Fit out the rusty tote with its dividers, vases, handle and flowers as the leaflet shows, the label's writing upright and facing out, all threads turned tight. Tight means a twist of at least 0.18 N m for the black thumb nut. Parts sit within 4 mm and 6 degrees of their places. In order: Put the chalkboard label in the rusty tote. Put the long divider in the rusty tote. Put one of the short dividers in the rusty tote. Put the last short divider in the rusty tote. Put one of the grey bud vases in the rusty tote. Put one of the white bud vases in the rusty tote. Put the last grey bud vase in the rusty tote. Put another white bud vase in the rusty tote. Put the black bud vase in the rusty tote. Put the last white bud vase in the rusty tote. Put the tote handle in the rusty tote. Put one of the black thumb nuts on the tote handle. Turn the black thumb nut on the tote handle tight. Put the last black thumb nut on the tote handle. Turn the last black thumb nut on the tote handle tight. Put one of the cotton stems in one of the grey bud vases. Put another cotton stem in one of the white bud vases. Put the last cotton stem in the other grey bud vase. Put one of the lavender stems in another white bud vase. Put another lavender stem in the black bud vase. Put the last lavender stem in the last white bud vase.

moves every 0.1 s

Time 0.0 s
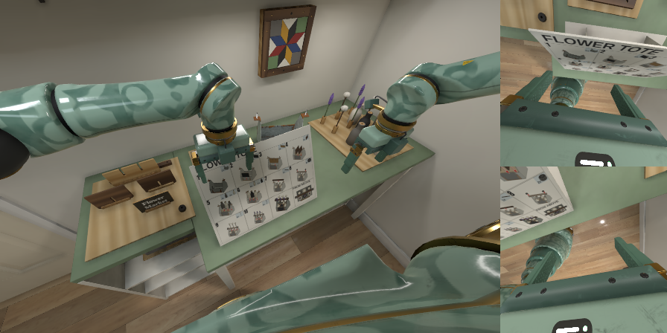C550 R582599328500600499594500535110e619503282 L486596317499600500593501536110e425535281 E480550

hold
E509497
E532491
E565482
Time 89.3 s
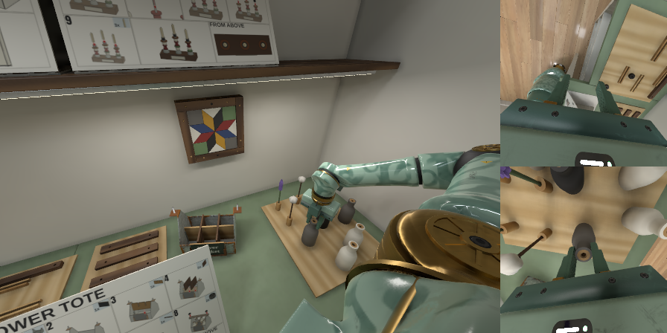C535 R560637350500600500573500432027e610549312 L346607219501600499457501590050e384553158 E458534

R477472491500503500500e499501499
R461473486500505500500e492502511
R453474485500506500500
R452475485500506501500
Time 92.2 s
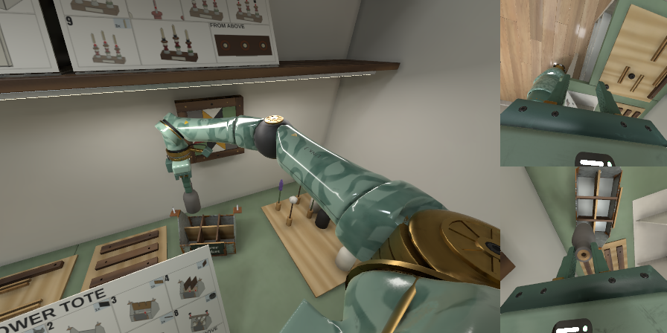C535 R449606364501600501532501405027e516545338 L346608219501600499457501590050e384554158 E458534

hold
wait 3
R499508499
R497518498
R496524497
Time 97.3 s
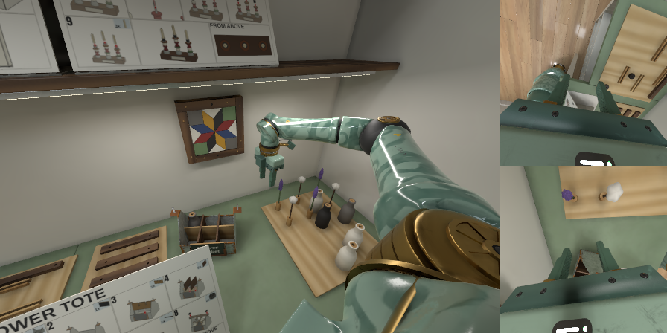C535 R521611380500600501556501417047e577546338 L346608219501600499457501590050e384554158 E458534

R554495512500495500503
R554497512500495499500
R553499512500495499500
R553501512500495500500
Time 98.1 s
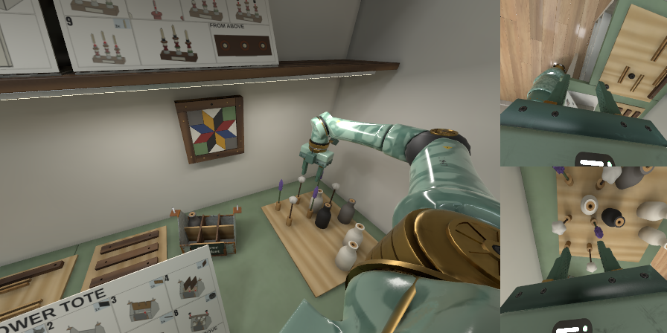C535 R566615390500600500568500427050e597548326 L346608219501600499457501590050e384554158 E458534

R542528510500495500500
R533535507500495500500
R522534505501496500500
R513526503501497499500
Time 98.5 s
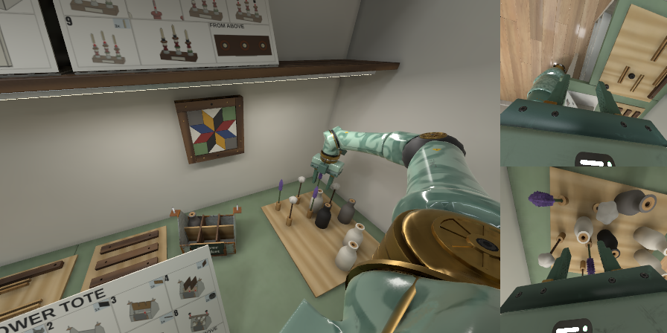C535 R579629393499600500573500431050e596550327 L346607219501600499457501590050e384554158 E458534

R506516501
R503509500
R501504500500500500500
hold
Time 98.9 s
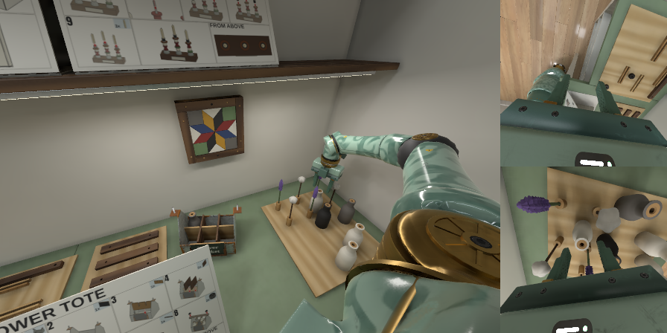C535 R580632394500600500573500432050e595551328 L346607219501600499457501590050e384554158 E458534

R500500500
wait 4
R499500500
hold
hold
hold
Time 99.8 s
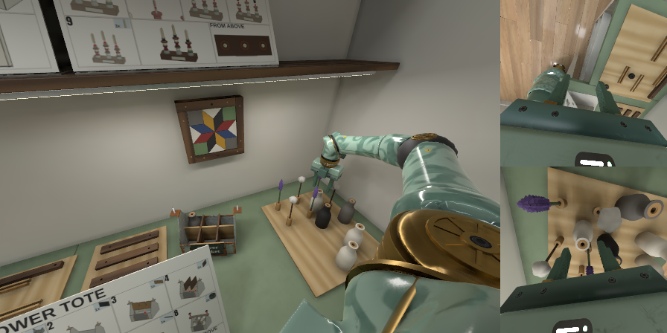C535 R580633394500600500573500432050e595551328 L346608219501600499457501590050e384554158 E458534

R500511501
R499522502
R500521502
R500513501500499501500
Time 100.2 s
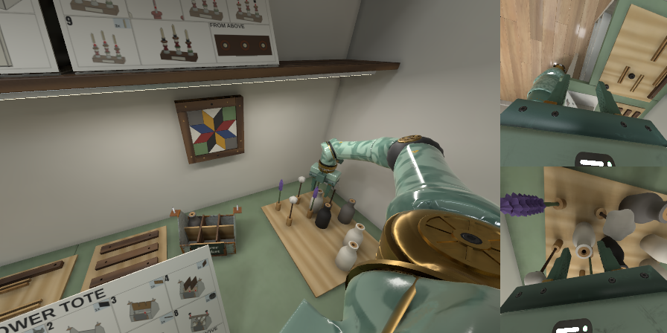C535 R580640394500600500574500432050e591553330 L346608219501600499457501590050e384554158 E458534

R500506500
R500503499
hold
hold
hold
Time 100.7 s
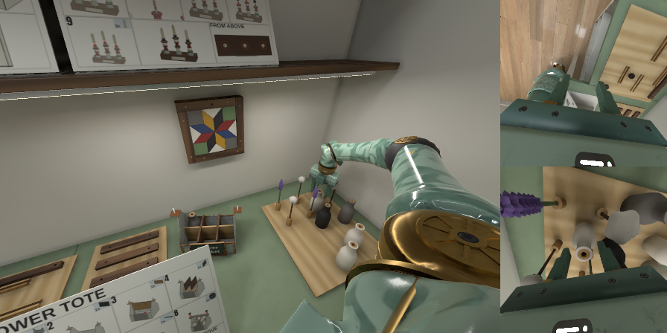C535 R579641394499600500574500433050e591554331 L346608219501600499457501590050e384554158 E458534

R501499500500500500473
hold
R500500500
R500500500500500500493
hold
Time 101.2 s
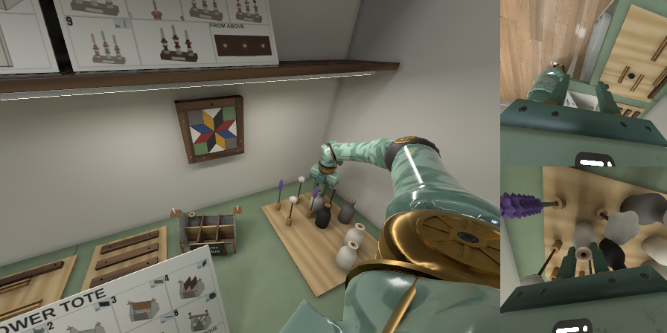C535 R580641394499600500574500433027e590554331 L346608219501600499457501590050e384554158 E458534

hold
R500486500501500500504
R500471500
R500459499
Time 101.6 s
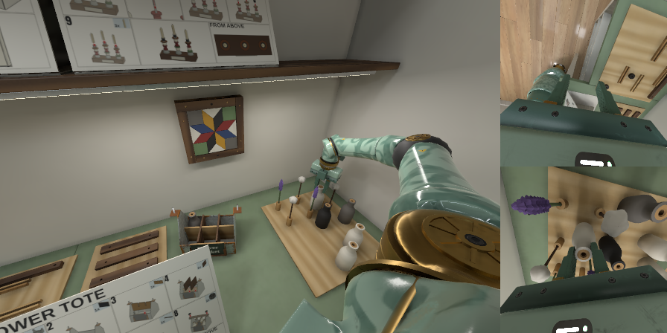C535 R579633394500600501574501433027e593552329 L346607219501600499457501590050e384554158 E458534

R501453499
R501450500
R501451499499501500500
R502453496
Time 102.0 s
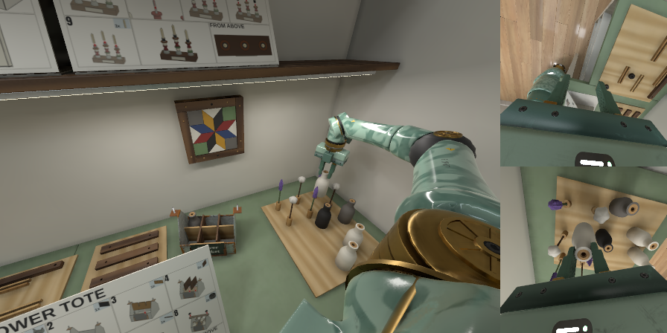C535 R580613394500600500574500432027e598549325 L346608219501600499457501590050e384554158 E458534

R504455492
R509463482500499500500
R512472472500498500500e522506477
R511481465499497500500e524510473 Le500503501
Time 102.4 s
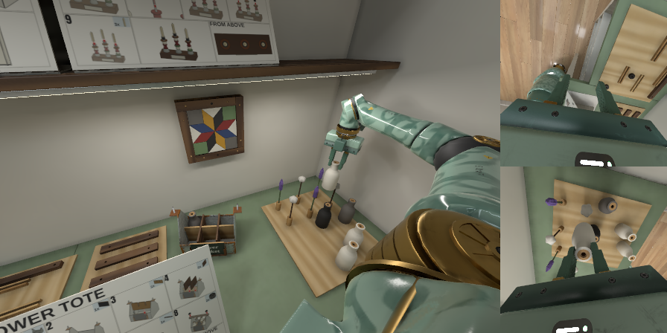C535 R584598385500600501575501434027e606547318 L346607219501600499457501590050e384553158 E458534

R505486461499497500500
R488492461499497500500
R472498461499497500500
R461501464
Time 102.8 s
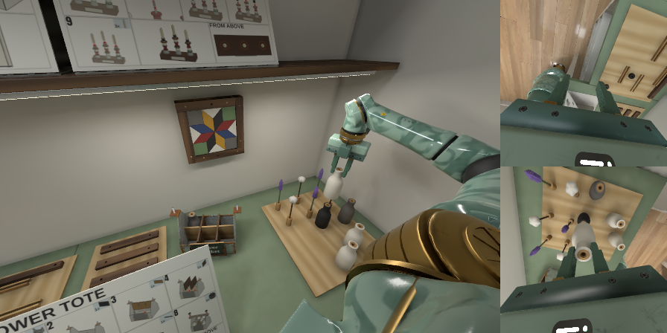C535 R577596369500600501578500437027e613551308 L346607219500600499457501590050e384554158 E458534

R456503467499497501500e500505498
R454503470499497501500e496505505
R452502473499497501500e493501511
R450501475499497501500e488497517
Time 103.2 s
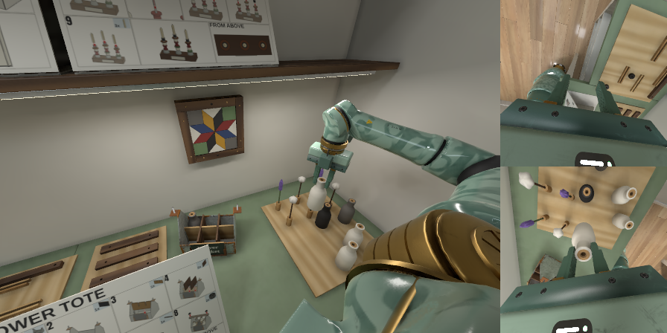C535 R560597358500600501580500440027e612553309 L346607219500600499457501590050e384554158 E458534

R449501477499497500500
R448500478499497500500
R448500478499497501500
R448500479500497501500
